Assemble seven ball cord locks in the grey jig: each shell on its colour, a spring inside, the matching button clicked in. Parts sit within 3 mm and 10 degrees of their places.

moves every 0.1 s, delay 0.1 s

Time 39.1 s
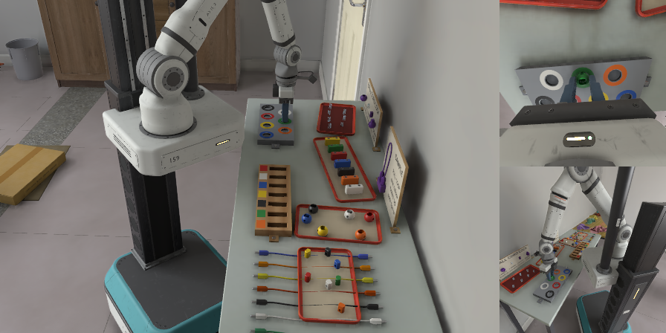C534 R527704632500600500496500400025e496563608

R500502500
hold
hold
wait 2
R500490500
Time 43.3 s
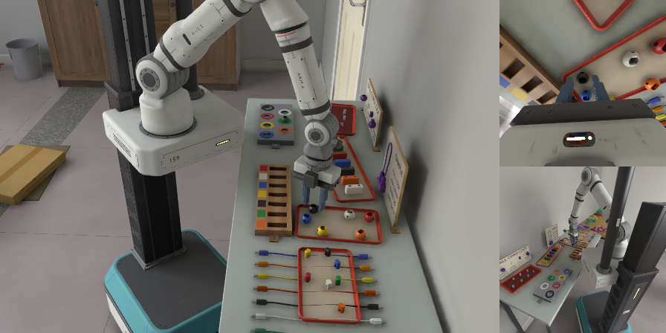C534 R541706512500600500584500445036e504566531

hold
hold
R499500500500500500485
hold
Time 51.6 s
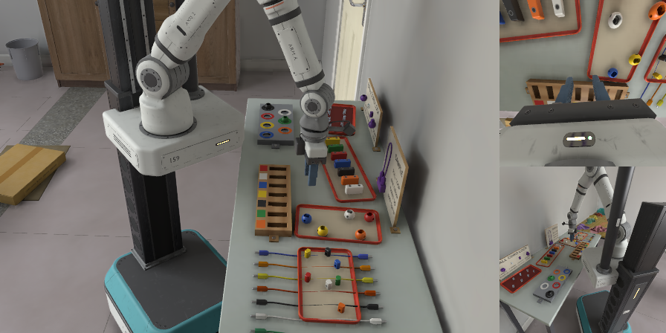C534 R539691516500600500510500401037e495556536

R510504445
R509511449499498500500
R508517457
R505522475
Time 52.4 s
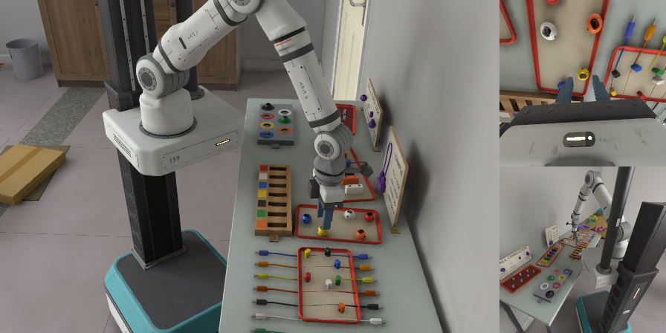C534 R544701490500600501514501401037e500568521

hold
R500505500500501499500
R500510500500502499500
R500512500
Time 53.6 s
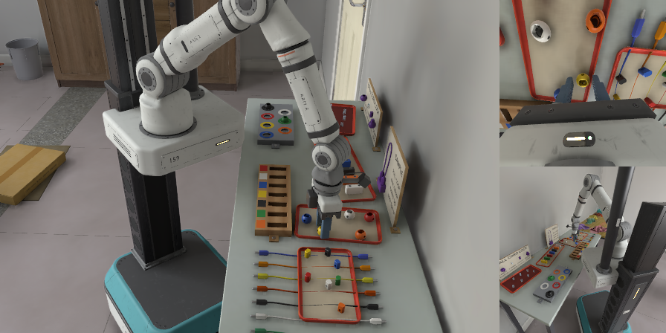C534 R544707490500600500512500401037e503572519

hold
hold
hold
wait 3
R500489500
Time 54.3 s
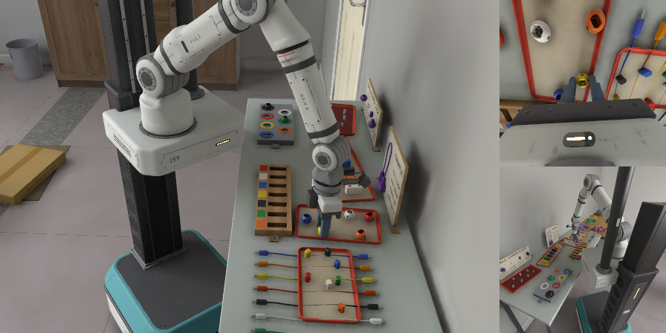C534 R544707490500600500512500401026e503572519

R500477502
R498465512499501500500
R495462525500502501500
R493471541500502501500
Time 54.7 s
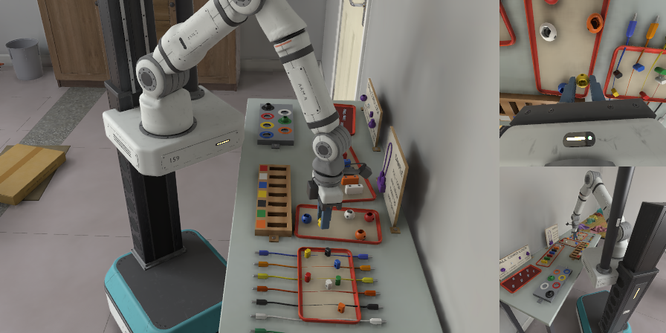C534 R544699492501600500512500401026e500566523

R490484552500502500500
R490494557500502500500
R489498558
R489500558501502500500
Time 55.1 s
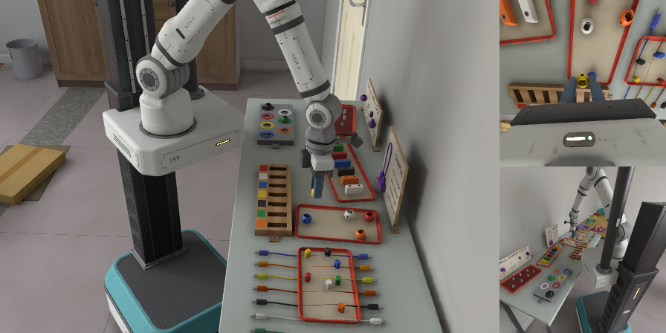C534 R540691514500600499508499400026e495555539

R489500559501502500500
R489500559501502500500
R489500558500502500500
R488500558
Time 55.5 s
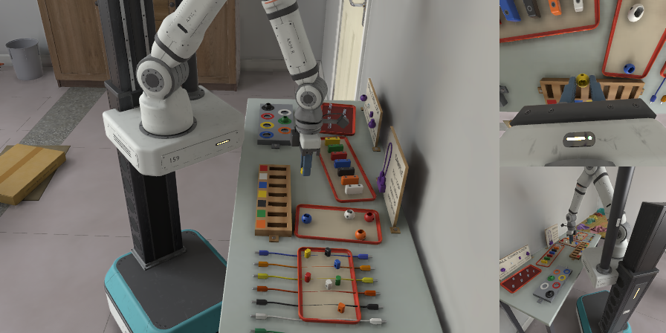C534 R534691539500600500506500400026e493551552

R488499559501502500500
R488500559501502500500
R488500558501502500500
R488500558501502500500
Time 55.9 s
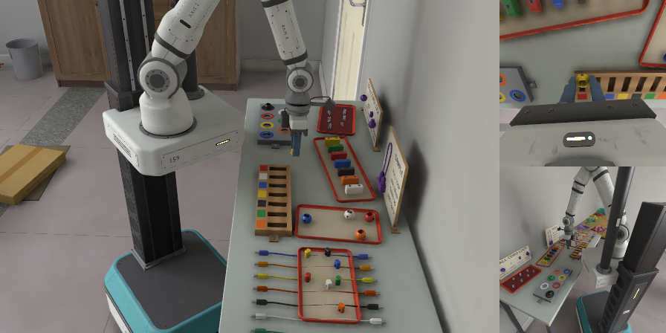C534 R530691560500600499503499400026e492549562

R488500559501502500500
R487500559500502500500
R487500559500502500500
R486500558501502500500
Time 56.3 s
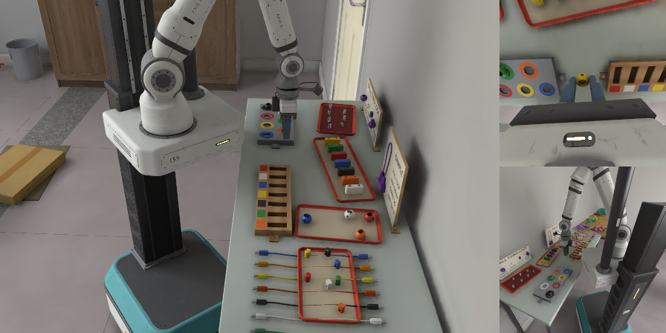C534 R524691583500600499500499400026e489548576

R485500558
R484502558501502500500
R483505557
R485514551501502501500
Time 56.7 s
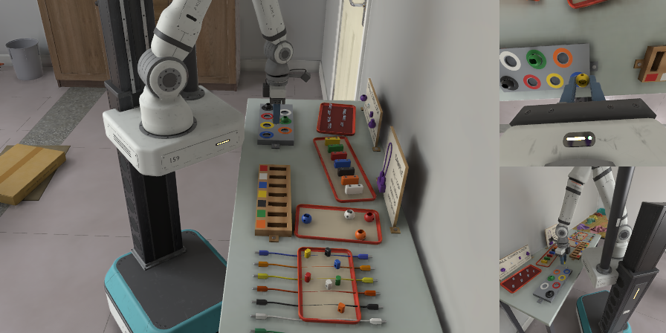C534 R516692610501600499497499400026e484549594

R488523542501502501500
R493527525
R498524510500501500500
R500514501
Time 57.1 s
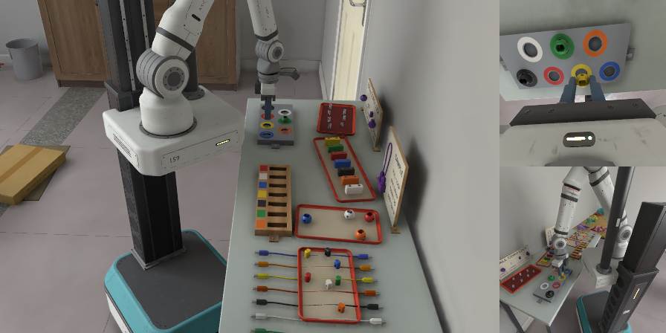C534 R512701624500600500495500400026e489556605

R501505500
hold
hold
hold
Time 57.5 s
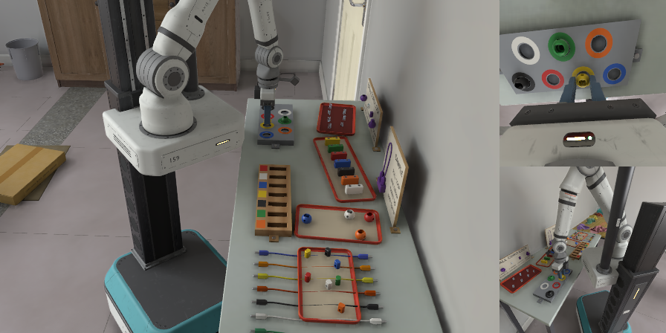C534 R512703624500600500495500400026e489557606

R500504499500498500500
R500507499500497500500
R500508499
R500507500500499500511
R500504500
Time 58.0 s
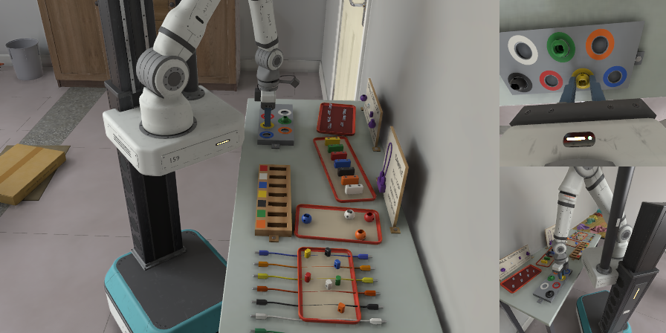C534 R512705624500600500497500400026e491559607

hold
hold
hold
hold
hold
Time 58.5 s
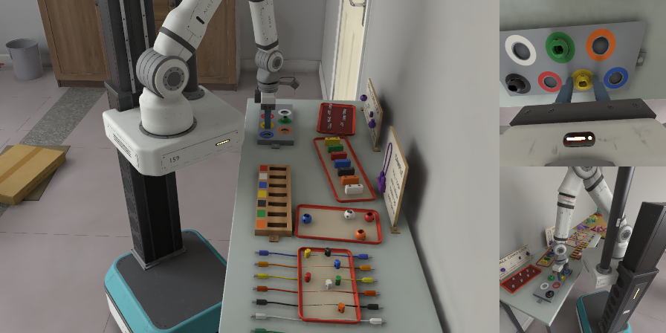C534 R512706624500600500498500400037e492559607

R500490500
R501479498500498500500
R504468487501494500500
R509465474500490500500
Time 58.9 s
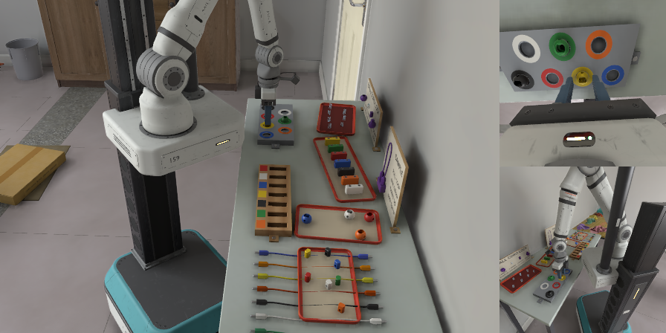C534 R513699622500600500502500400037e487554602

R514473460500488500500
R517486450500487500500
R517496445500487500500
R516499443500487500500
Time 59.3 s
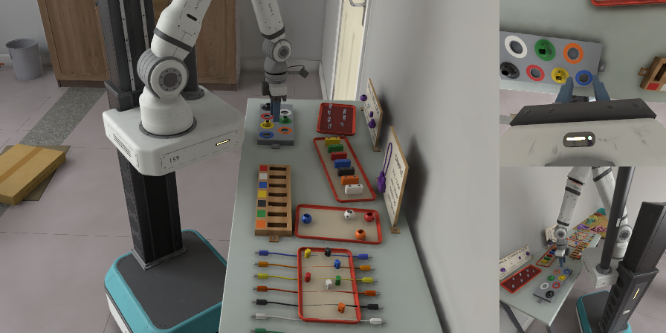C534 R518691606500600501517501401037e485548591

R515500443499486500500
R514501443499486500500
R512501442499487500500
R510500442500487500500
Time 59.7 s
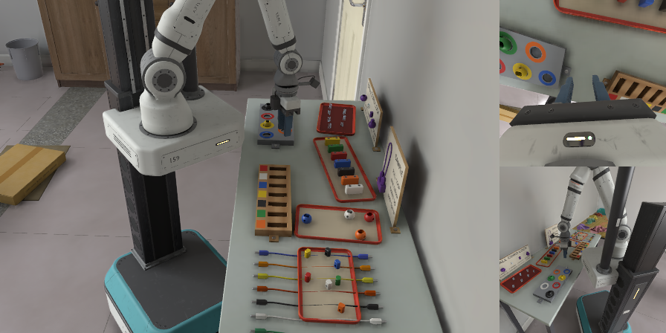C534 R525691580500600501538501407037e490548574

R510500442500487500500
R509501442499487500500
R508501441499487500500
R507501441499487500500
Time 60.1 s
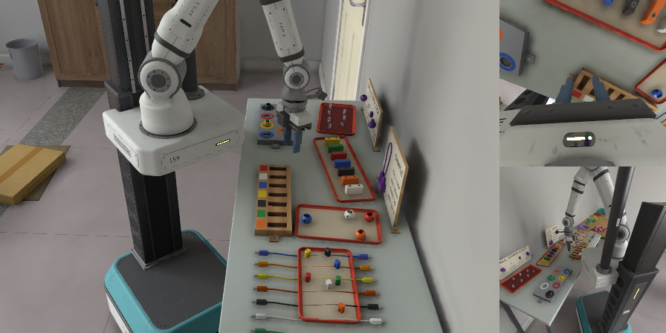C534 R529691556500600501555501416037e492549560

R507501441499487500500
R507501441499487500500
R506500441499487500500
R505501441500487500500
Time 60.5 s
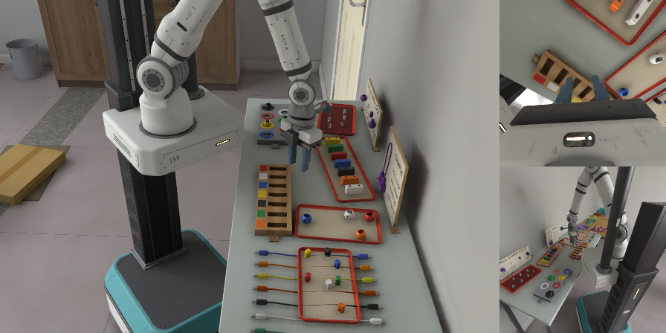C534 R532691532500600500569500428037e492551546

R506502442500487500500
R506505443499487500500
R506511447499487500500
R505519454499488500500
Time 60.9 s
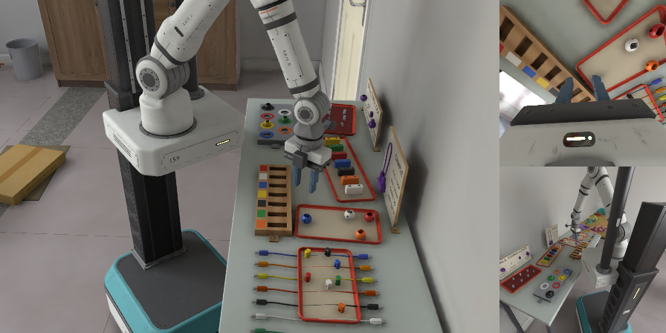C534 R534692512500600500580500440037e493554536

R503523472499491499500
R501522490500493499500
R500514500
R500505501499499500500
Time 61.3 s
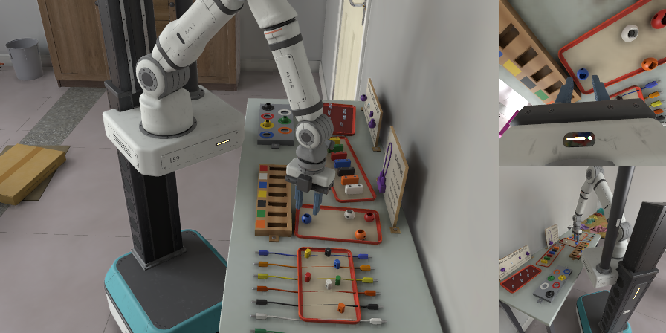C534 R535701502500600501587500451037e498562526

R500501500
hold
R500501500
R500506500
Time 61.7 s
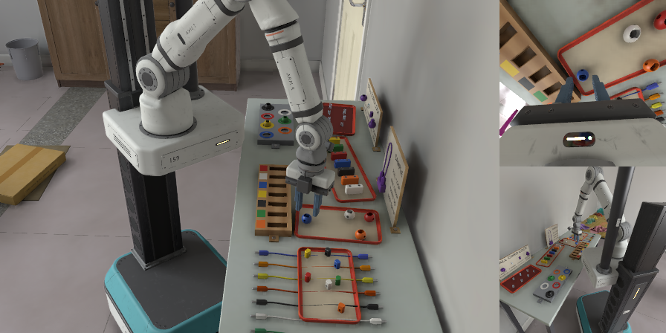C534 R535701502500600500587500451037e498562526

R500512501
R500515501
R500514500
R499508500
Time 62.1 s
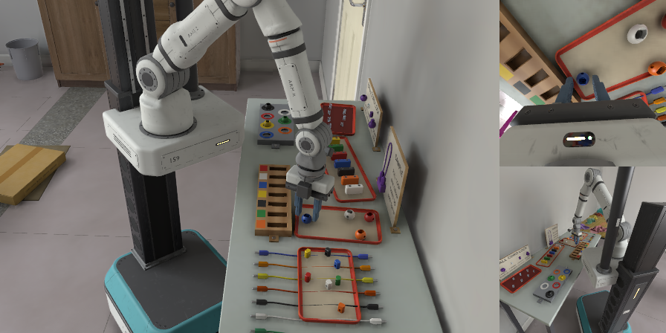C534 R535706502500600500587500451037e500565525

hold
hold
R500500500500500500484
hold
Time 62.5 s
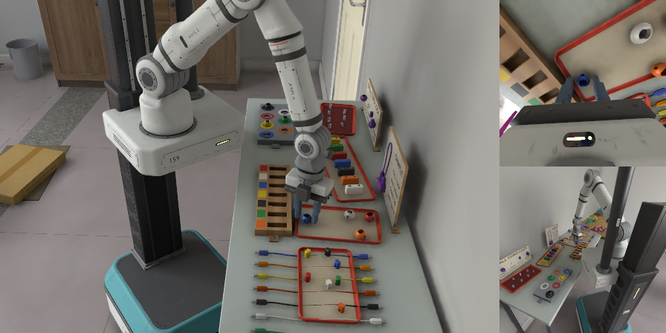C534 R535707502500600500587500451037e501566524

hold
hold
hold
hold
R500489500500501500500
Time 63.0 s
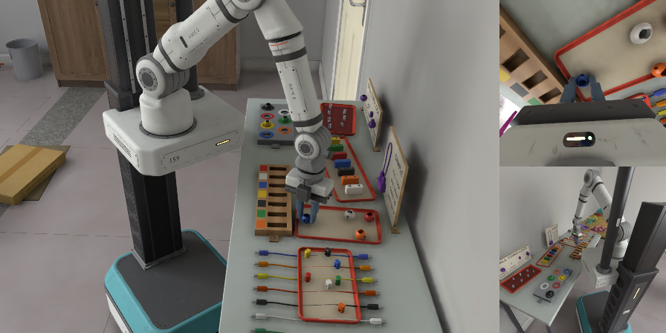C534 R535708502500600500587500451026e501566524

R500478502500502500500
R499466512500507500500
R498462524500511500500
R497470539500514500500
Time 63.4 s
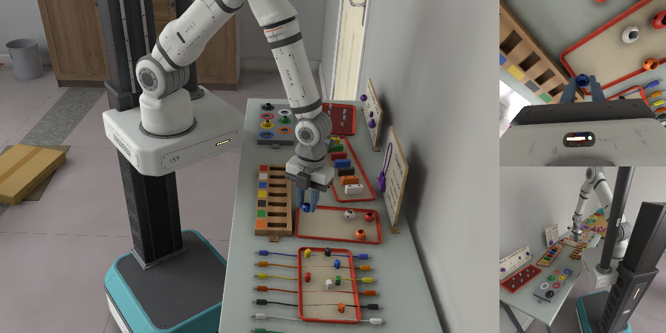C534 R535698505501600500584499445026e497561528

R495484551500514500500
R494494557501515501500
R494498558501515501500
R494500558501515500500
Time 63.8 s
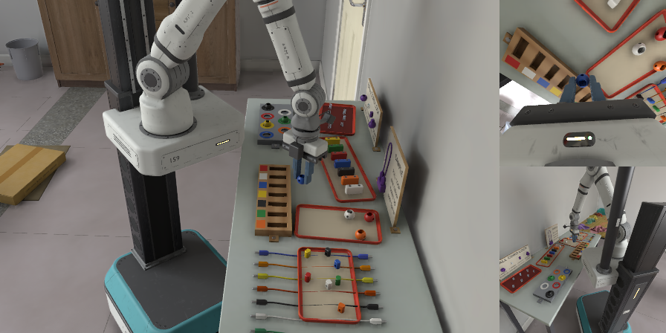C534 R532691529500600500568500427026e492551544

R494500559500514500500
R493500559500514500500
R493500559501515500500
R493500558501515500500
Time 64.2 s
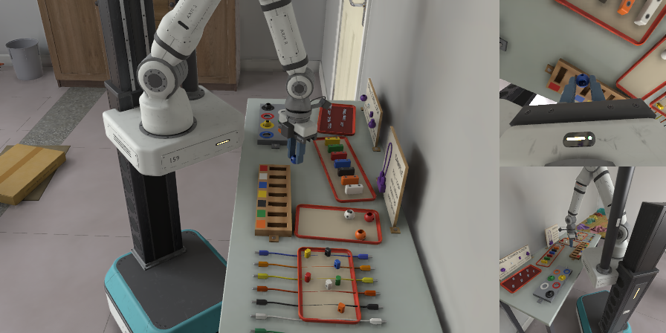C534 R529691550500600499554499416026e492549555

R493500558501515500500
R491500559500515500500
R490500559500515500500
R489500558501515500500
